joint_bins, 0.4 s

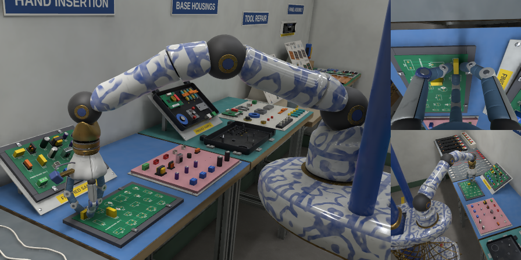R joints -53 63 -11 57 12 61 64, 470 460 20, 0 0 -100, 93 -37 0, 16, tips 0 -16 147, 15 9 147, -13 8 147. Torso joints 510. Base. Camera -248 958 510, 60 -74 -31, -77 -64 5

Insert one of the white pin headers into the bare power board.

128 125 128 128 128 131 128 31 128 128 128 127 128 127 127 128 128 128 128 128 128
